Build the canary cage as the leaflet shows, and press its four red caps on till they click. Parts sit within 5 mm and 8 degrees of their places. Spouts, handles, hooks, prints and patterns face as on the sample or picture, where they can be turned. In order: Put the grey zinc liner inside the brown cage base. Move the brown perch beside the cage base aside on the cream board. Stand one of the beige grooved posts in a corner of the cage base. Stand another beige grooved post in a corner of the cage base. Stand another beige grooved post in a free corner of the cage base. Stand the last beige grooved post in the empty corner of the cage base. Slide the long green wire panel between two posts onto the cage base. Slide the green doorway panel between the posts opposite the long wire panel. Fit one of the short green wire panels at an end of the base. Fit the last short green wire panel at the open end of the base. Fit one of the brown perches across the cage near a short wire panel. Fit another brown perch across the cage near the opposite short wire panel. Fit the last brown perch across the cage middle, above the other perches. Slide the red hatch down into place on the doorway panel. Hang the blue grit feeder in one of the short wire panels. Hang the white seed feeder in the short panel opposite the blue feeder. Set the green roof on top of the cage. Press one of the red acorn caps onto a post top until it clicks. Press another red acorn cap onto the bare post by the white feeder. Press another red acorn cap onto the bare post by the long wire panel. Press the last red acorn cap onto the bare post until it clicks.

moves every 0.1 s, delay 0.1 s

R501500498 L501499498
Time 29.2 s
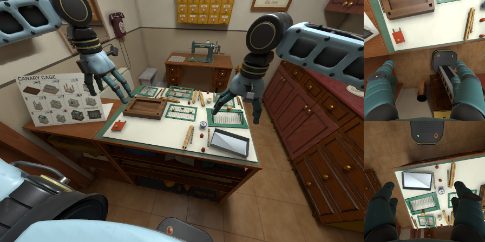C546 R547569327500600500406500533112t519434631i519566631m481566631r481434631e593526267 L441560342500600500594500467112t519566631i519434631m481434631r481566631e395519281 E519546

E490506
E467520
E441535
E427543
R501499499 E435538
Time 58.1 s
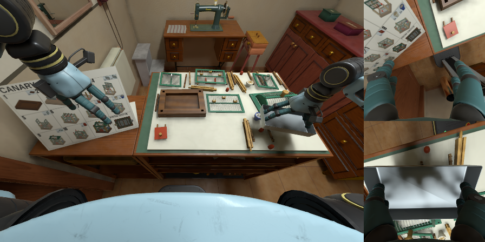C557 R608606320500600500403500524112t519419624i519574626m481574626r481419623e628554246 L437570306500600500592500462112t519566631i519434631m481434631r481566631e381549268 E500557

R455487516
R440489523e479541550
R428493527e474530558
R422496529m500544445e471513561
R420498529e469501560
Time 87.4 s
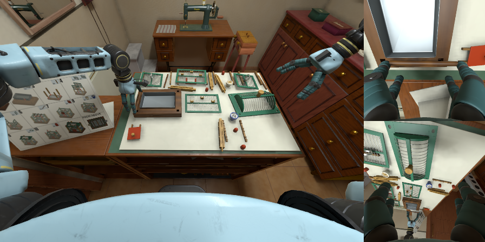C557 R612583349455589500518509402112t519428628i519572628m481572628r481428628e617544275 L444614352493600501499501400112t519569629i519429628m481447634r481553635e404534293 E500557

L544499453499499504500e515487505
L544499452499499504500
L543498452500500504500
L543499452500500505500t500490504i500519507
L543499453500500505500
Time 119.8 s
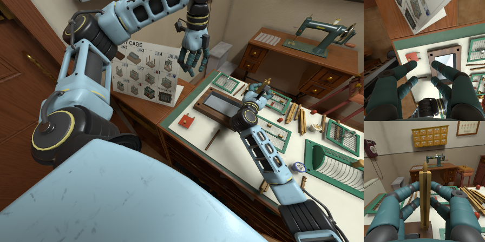C557 R588596352560510580579508440012t519488630i519516631m481515631r481487630e581600236 L513570354500600499575500566026t519521631i519478631m481479631r481521631e442540338 E537557

R500500498500501496500
R495502498501501493500
R491503497501501491500
R490504497501500491500
R492505497501500492500
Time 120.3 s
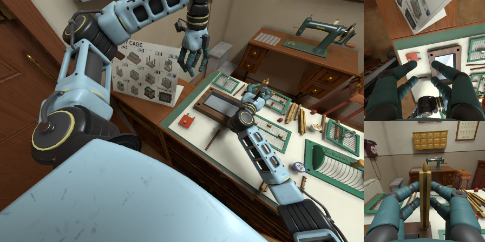C557 R587596352561505579579503439012t519488630i519516631m481515631r481487630e580601236 L513570354500600499575500566026t519521631i519478631m481479631r481521631e442540338 E537557

R496507498
R498507498
hold
hold
hold
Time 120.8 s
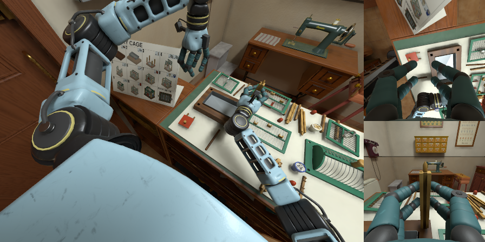C557 R586598351561501579579499439012t519488630i519516631m481515631r481487630e579601236 L513570354500600500575500566026t519521631i519478631m481479631r481521631e442540338 E537557

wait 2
R501502499
R501505499
R501507499
R500507498
R500505498t499529483
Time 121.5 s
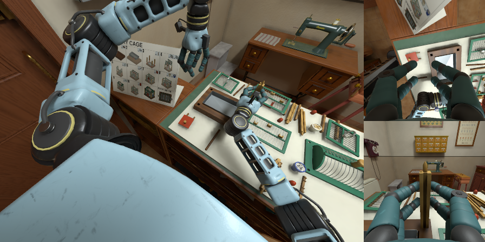C557 R586599352561501579579499439012t519488630i519516631m481515631r481487630e579602236 L513570354500600499575500566026t519521631i519478631m481479631r481521631e442540338 E537557

hold
hold
R501504499
R501506499
hold
hold
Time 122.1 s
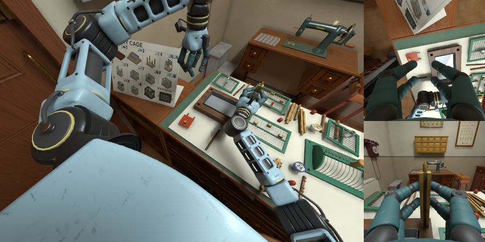C557 R586600352561500579579499439012t518488630i519516631m481515631r481487630e579602236 L513570354500600500575500566026t519521631i519478631m481479631r481521631e442540339 E537557

hold
R501503499
R501501499t500522489i500463476m500463476r500535477
R501501498t500508497i500486494m500486494r500513494
R500501496t500499500i500501500m500501500r500499500
R496501492t500497500i500503500m500503500r500497500
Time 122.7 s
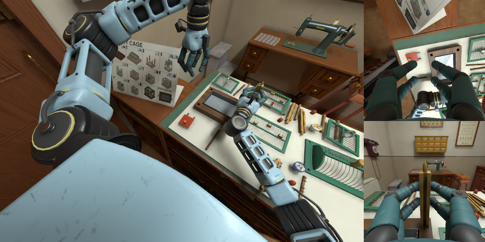C557 R586600352561501579579499439013t519487631i519516631m481516631r481486631e579602236 L513570354500600499575500566026t519521631i519478631m481479631r481521631e442540339 E537557

R492501486t500495500i500505500m500505500r500496500
R485500477t500490500i500509500m500510500r500490500e501507488
R481498471t500490500m500508500r500490500e502508484
R483498475t500494500i500504500m500504500r500493500
Rr500498500
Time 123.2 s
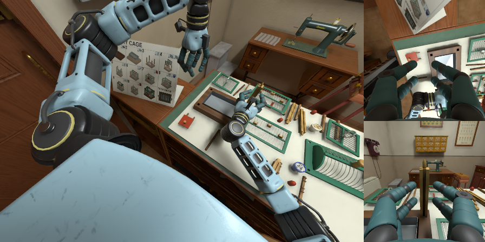C557 R581600345561502579579499439033t519476631i519525631m481525631r481476631e579604232 L513570354500600499575500566026t519521631i519478631m481479631r481521631e442540338 E537557

hold
hold
hold
hold
E498500
E482500
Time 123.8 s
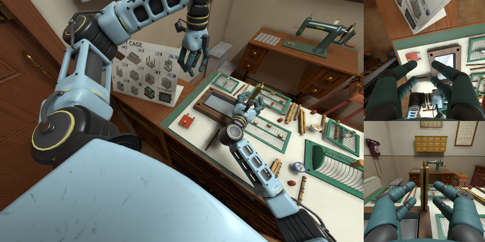C557 R579600342561501579579499439034t519475631i519526631m481525631r481475631e579605230 L513570354500600499575500566026t519521631i519478631m481479631r481521631e442540338 E537557

E452500
E419500
E395500
E388500
E399500
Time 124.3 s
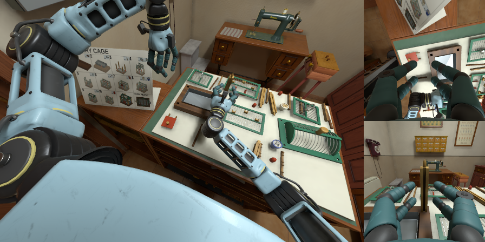C557 R546600359537501593593499463034t519475631i519526631m481525631r481475631e577605251 L479570352500600500554500584026t519521631i519478631m481479631r481521631e415540318 E521557

E429500
hold
hold
hold
hold
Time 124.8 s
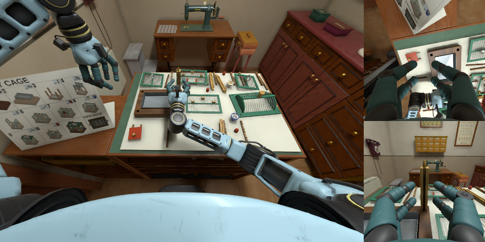C557 R497600367501501600600499499034t519475631i519526631m481525631r481475631e565605277 L437570336501600500520500598026t519521631i519478631m481479631r481521631e390540281 E500557

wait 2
R501496499i500499500m500499500r500501500
R501480499502499498500t500503500i500494499m500495499r500505499
R500461499506496496500t500513496i500479493m500480493r500520493
R499444499512490490500t500504499i500493498m500493498r500507498e520486515
R498437499519484483500t500514495i500480492m500479492r500521492e532479519
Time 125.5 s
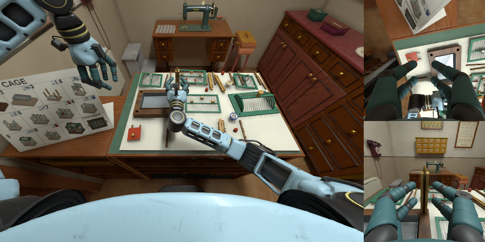C557 R496595367499500600600497501025t519479630i519520630m481520630r481480630e566604278 L437570336501600500520500598026t519521631i519478631m481479631r481521631e390540280 E500557

R498441498523480477500t500496502i500508503m500508503r500492503e541474519
R497450497525479473500e545472516
R497463495525478471500m500513505e545470513
R497472494524479469500
R498482493523479468500r500497501
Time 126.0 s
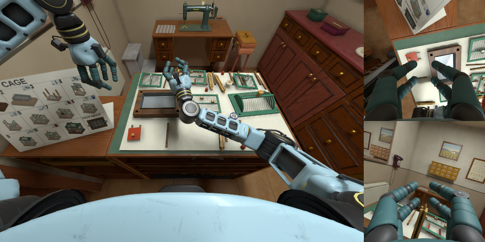C557 R494573366471476593592465519022t519480630i519518630m481518630r481482630e580595285 L437570336501600500520500598026t519521631i519478631m481479631r481521631e390540280 E500557

R499489493522480466500
R501496493521481465500
R503502494520482463500
R505508496518483462500
R508514497517485461500
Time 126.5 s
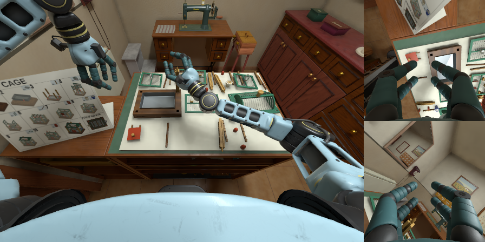C557 R493569364437473572560423523025t519479631i519521631m481521631r481479631e595583287 L437570336501600500520500598026t519521631i519478631m481479631r481521631e390540280 E500557

R512518500516487460500
R515521501515488459500
R518524504514490458500
R521526505513491458500
R526528508512493457500
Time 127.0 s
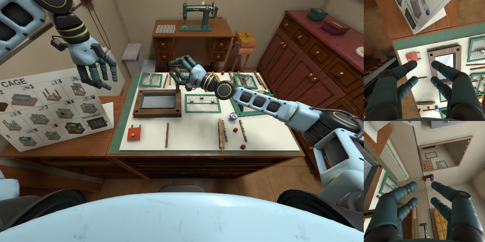C557 R496576363417499555507401509025t519479631i519521631m481521631r481479631e603570287 L437570336500600500520500598026t519521631i519478631m481479631r481521631e390540280 E500557

R530529511511495457500e503444508
R535530514510497456500e499444507 Le501498501
R540531517509499456500e496453506
R544531520508501456500e492461506
R548530523507504456500e490469506
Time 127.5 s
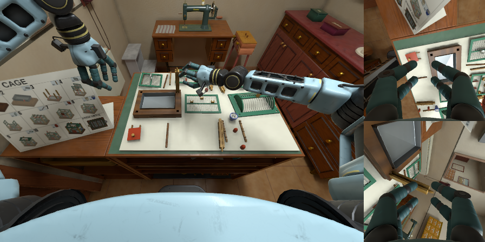C557 R507590368424539552450413493025t519479631i519521631m481521631r481479631e605551289 L437571336500600500520500598026t519521631i519478631m481479631r481521631e390540280 E500557

R552530525507506456500
R554529527506507456500
R557530530506509456500
R558532534505511457500
R554535537505511461500
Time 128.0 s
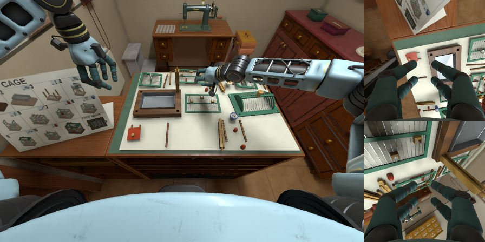C557 R529603378461569561410457491025t519479631i519521631m481521631r481479631e601541292 L437570336500600500520500598026t519521631i519478631m481479631r481521631e390540280 E500557

R546537538504511468500
R532533533503508478500e465513520
R519527525502505487500
R509519516501503493500
R504513509
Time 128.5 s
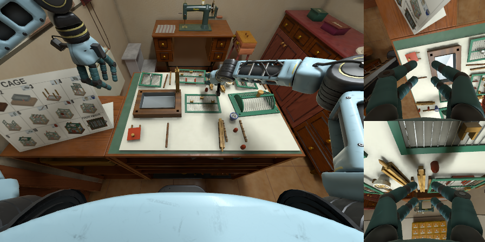C557 R547616392499574567400497502025t519479631i519521631m481521631r481479631e590543299 L437570335500600500520500598026t519521631i519478631m481479631r481521631e390540280 E500557

R501508504
R500504502
hold
hold
R500500499500500500500
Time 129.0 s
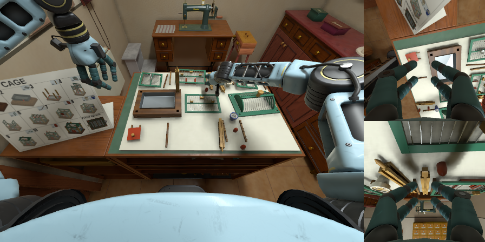C557 R548619395502574567400500503025t519479631i519521631m481521631r481479631e586546300 L437570335500600500520500598026t519521631i519478631m481479631r481521631e390540280 E500557

hold
hold
R500506503
R500512508499499499500
R500516511
R500516512
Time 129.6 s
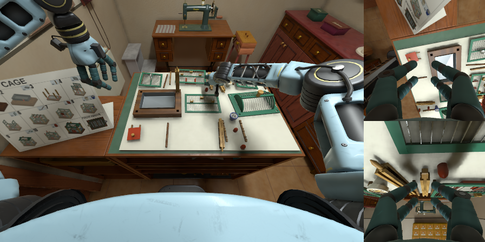C557 R548621397502575567400500503025t519479631i519521631m481521631r481479631e585547301 L437570336500600500520500598026t519521631i519478631m481479631r481521631e390540280 E500557

R501512509
R500507505
R501503502
hold
hold
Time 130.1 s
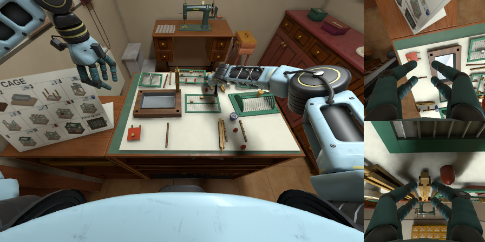C557 R548626400502575566400500502025t519479631i519521631m481521631r481479631e580552303 L437570335500600500520500598026t519521631i519478631m481479631r481521631e390540280 E500557

Rt500504500i500496500m500495500r500505500
hold
Rm500495500
Rt500504500i500496500m500495500r500505500
Rt500504500i500496500m500495500r500505500
Ri500496500m500495500r500505500
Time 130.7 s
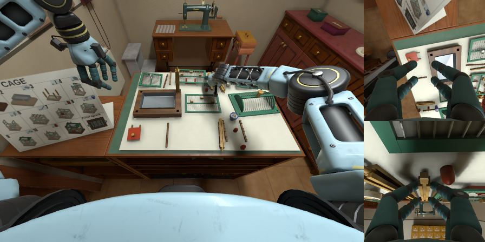C557 R548626401502575566400500502018t519483631i519518631m481516631r481484631e580552303 L437570336500600500520500598026t519521631i519478631m481479631r481521631e390540280 E500557

Rt500498500i500501500m500495500r500505500
Rt500498500m500495500r500505500
Rm500495500r500505500
Rm500495500r500505500
Rm500495500r500505500
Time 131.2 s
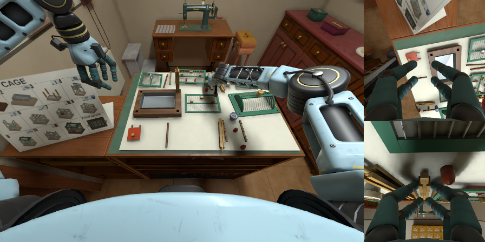C557 R548626401502575566400500502019t519483631i519518631m481509631r481491631e580552303 L437570336500600500520500598026t519521631i519478631m481479631r481521631e390540280 E500557

Rt500512495i500481492m500482490r500517491
Rt500524488i500464480m500467476r500533476
Rt500528484i500460473m500462468r500537468
R500498499t500521489i500467481m500469477r500531477
R501494499t500515494i500475488m500477485r500523485
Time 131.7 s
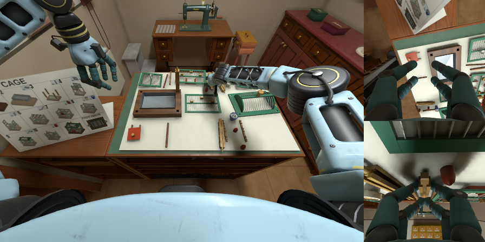C557 R548626401502575566400501502012t519486629i519515630m481505630r481495630e580552303 L437570335500600500520500598026t519521631i519478631m481479631r481521631e390540280 E500557

R500489499t500513495i500478490m500479487r500520488
R500481498
R500476498
R500479498
hold
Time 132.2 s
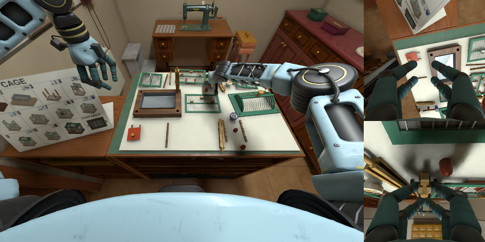C557 R548621401502575566400501502013t519486630i519515630m481505631r481495630e581549302 L437570335500600500520500598026t519521631i519478631m481479631r481521631e390540280 E500557

hold
hold
hold
R496488490 L512490500500502500500t500504500i500497500m500496500r500503500
R491478479500499500500e512480495 L526482501500505500500e516488515
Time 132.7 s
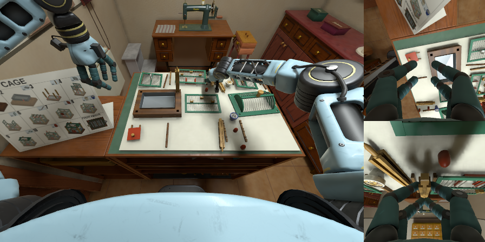C557 R548618400502575566400501502013t519486630i519515630m481505631r481495630e582548302 L437570335500600500520500598027t519521631i519478631m481479631r481522631e390540280 E500557

R483468463500494501500e522471489 L546479503501508500500i500497500r500503500e527481524
R477464449500488501500t500517493i500473486m500475483r500525484e530468483 L563482503501511500500e536481530
R472463438500479501500t500520490i500468482m500471478r500529479e537469477 L574488503501513500500e544483533
R469464432500471501500t500523488i500465478m500467474r500533475e539473473 L580495501500514500500e550487534
R467466430500466501500t500525486i500461474m500464470r500536470 L581501498500514500500e553491532
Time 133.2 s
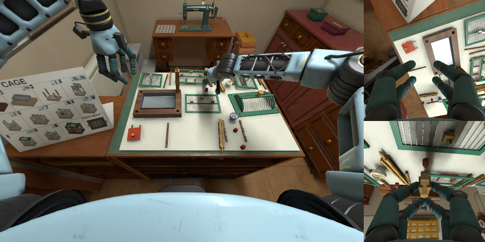C557 R539606384492574566401500488013t519486630i519515630m481504630r481495630e592538297 L457564337500600500532500595034t519525631i519475631m481475631r481525631e400534289 E500557

R466467428500462501500t500528483i500458469m500462465r500539465 L581506496500514500500e556493529
R465468428499461501500t500529483i500457467m500460463r500540463 L576512494501513500500
R465469427500460501500 L569516493501512499500
R464470428500460501500 L553519493501509499500
R463471428500461501500 L536518494500506499500
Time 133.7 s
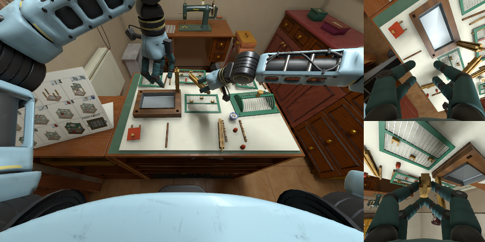C557 R525593357461574554419500442012t519487629i519515630m481504630r481495630e605530285 L487567336499600500548501587034t519525631i519475631m481475631r481525631e420531300 E500557

R464472431500466501500 L520515496
R466474435500472502500e508495488 L511511497500502499500
R472479446500481501500 L506507497
R479485458
R485490471
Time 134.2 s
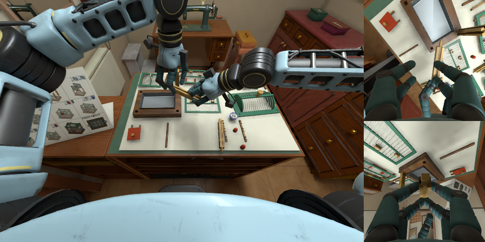C557 R512583332442573536447499416012t519487629i519515630m481504630r481495630e611528278 L495572335500600500552500585034t519525631i519475631m481475631r481525631e427533302 E500557

R490494481
R493496489t499524487i500462474m500465471r500535471
Rt499519492i500468482m500471480r500529480
R498499496t500513495i500476488m500479487r500521487 L499500499
Rt500512496i500477489m500480488r500520488
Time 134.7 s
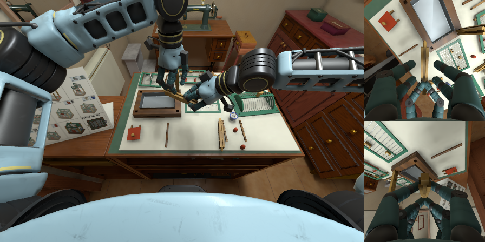C557 R509581326441574534449499414012t518486630i519515630m481504630r481495630e610526278 L495573335500600500552500585034t519525631i519475631m481475631r481525631e427534302 E500557

R499499498t500513495
hold
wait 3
R498500499 L498499499
hold
hold
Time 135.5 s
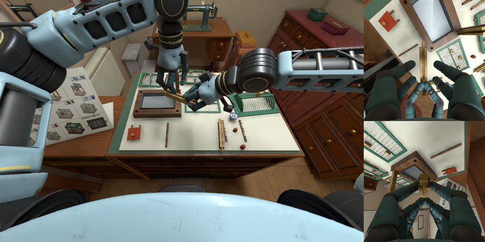C557 R509581326441574534449499414013t518486630i519515630m481505630r481495630e610526278 L495573335500600500552500585034t519525631i519475631m481475631r481525631e427534302 E500557

hold
L499500499
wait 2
L499508498500500499500
L499516498499499498500
L499522497498498497500
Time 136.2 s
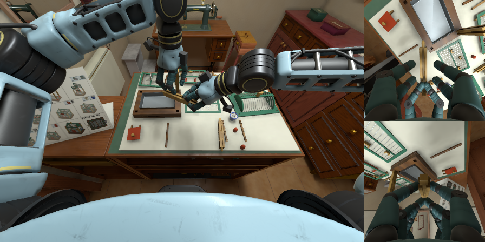C557 R509582326441574534449499414013t518486630i519515630m481505630r481495630e610526278 L494574335500600500552500585034t519525631i519475631m481475631r481525631e427534302 E500557

L499524497498498497500
L500524497498499497500
L500522498t500496500i500505500m500505500r500495500e495509500
L500517498
L500511498t500496500i500505500m500505500r500495500
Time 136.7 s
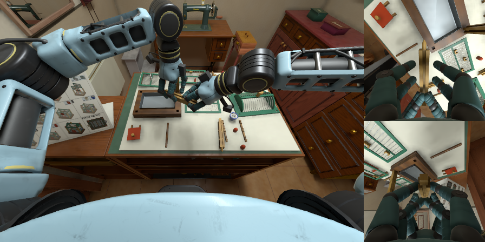C557 R509581326441574534449499414013t518486630i519515630m481505630r481495630e610526278 L495583334504600497551500586030t519523631i519477631m481477631r481523631e424539303 E500557

Lt500496500i500505500m500505500r500495500
Lt500496500i500505500m500505500r500495500
Lt500496500i500505500m500505500r500495500
Lt500496500i500505500m500505500r500495500
Lt500496500i500503500m500501500r500499500
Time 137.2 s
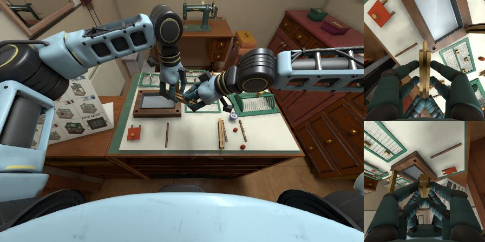C557 R509581326441574534449499414013t518486630i519515630m481505630r481495630e610526278 L495585334504600497551500586017t519517631i519484632m481483632r481517632e424540303 E500557

Lt500495499i500509497m500509497r500491497
Lt500483492i500528485m500528485r500472485
Lt500473484i500542470m500542470r500458471
Lt500470481i500544465m500545465r500455465
Lm500544465r500457466
Li500544465
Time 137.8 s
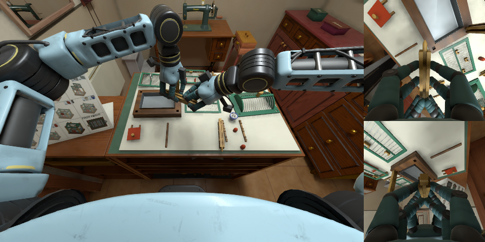C557 R509581326441574534449499414013t518486630i519515630m481505630r481495630e610526278 L495585334504600497551500586012t519514630i519486631m481486631r481514630e424540303 E500557

Lt500472483
Rt500511496i500483493m500484491r500516491
R500499498t500504499i500494498m500494498r500506498
R501497498t500499500i500501500m500501500r500499500
R503494496t500497500i500503500m500503500r500497500
R506491494t500495500i500505500m500505500r500495500
R511485491t500492500i500507500m500513500r500487500
R516480489i500505500m500513500
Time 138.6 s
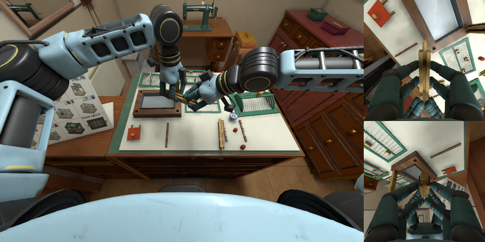C557 R510580325441573534449499414020t518482630i519519631m481508631r481491631e611526277 L495585334504600497551500586012t519514630i519486631m481486631r481514630e424540303 E500557

R519475488t500499500i500501500
R520474487r500495500
R515480490
hold
hold
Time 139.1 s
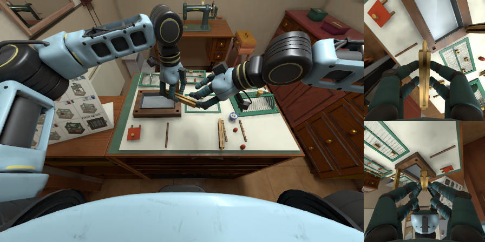C557 R517572321441573534449499414027t518479631i519522631m481521631r481479631e617528269 L495585334504600497551500586012t519514630i519486631m481486631r481514630e424540303 E500557

hold
hold
hold
R504489509506503505500e504502493 L494499503507504500500
R509479521513507510500e509506486 L487499509514509501500
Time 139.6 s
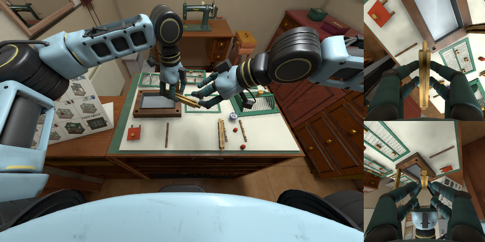C557 R517571321441574534449499414026t518479630i519522631m481521631r481479631e618528268 L495585334504600497551500586012t519514630i519486631m481486631r481514630e424540303 E500557

R515471534521510515500 L478499516523516503500
R521468541527512518500 L471499522529520504500
R526467544531511519500 L465499527533523507500
R530468543533509518500 L461500531535524509500
R532471537533506516500 L458500534536524512500
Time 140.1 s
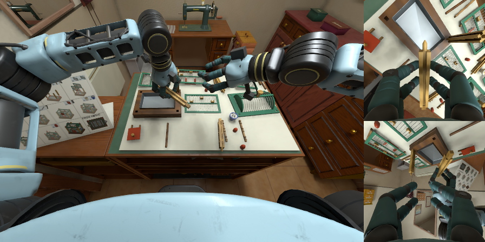C557 R523560335435550558438510422026t518479630i519522631m481521631r481479631e623534261 L487585342503597526567479571012t519514630i519486631m481486631r481514630e414539299 E500557

R533474532531504513500 L457501535537523515500
R531478526529501510500 L456502536537521517500
R529482520526499506500 L456503536536519519500
R525487515522498503500 L456504535536517521500
R522491511518497501500 L457505534535515522500
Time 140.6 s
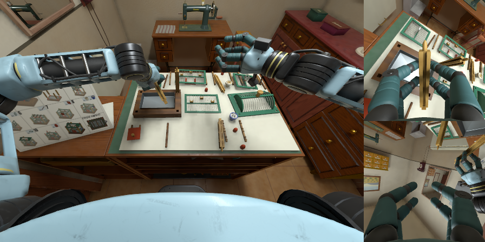C557 R535549348433510573431528433026t518479630i519522631m481521631r481479631e627545254 L470586358500573568589469533012t519514630i519486631m481486631r481514630e399541290 E500557

R520493509516496500500 L461507531532512522500
R520494508515496499500 L465507528529510520500
R526496509517493496500e500518497 L468509526527508520500i500544464m500544464r500458468e492512493
R534498512520490492500e500511498 L469511526527506520500e495517495
R542504512521486486500e498508503 L473514522524504519500
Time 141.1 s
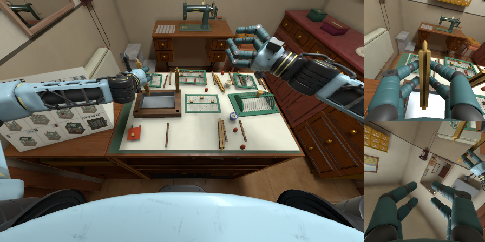C557 R544546352429494570435544438026t518479630i519522631m481521631r481479631e628552252 L455587371498537593599487507012t519514630i519486631m481486631r481514630e391547283 E500557

R546513511518483480500 L479516517520503516500
R550524508512481473500 L485515512514502511500
R552533506504481468500 L490511507510501508500
R556540504495483464500 L494507504
R558544502488486463500 L496504501
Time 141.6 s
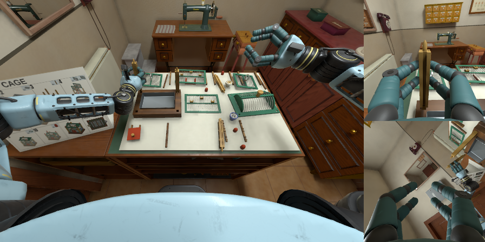C557 R561551356414502551466571439026t518479630i519522631m481521631r481479631e627554254 L447592379498512599600507502012t519514630i519486631m481486631r481514630e391553283 E500557

R560544499481490463500 L497502500502500501500
R560542497477493463500
R560539494474497465500
R559535491472500466500
R558531489470503469500e486485530 Le501501501
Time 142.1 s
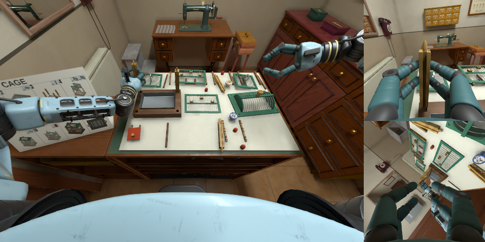C557 R585570356421552531510561421026t518479630i519522631m481521631r481479631e624553263 L446593379497509600600509502012t519514630i519486631m481486631r481514630e392555284 E500557

R556526486470505471500e484482530
R550520486472506474500
R542514486475506478500
R529508489482505484500
R516503493489503490500
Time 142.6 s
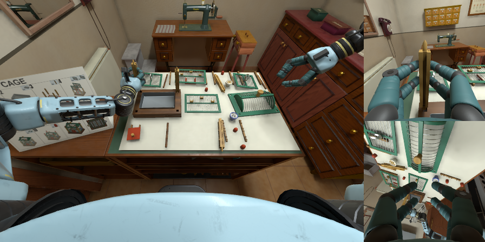C557 R607581351447585507520520404026t518479630i519522631m481521631r481479631e618547273 L446593379497509600600509502012t519514630i519486631m481486631r481514630e391555283 E500557

hold
R501499498 L499499499
hold
hold
hold
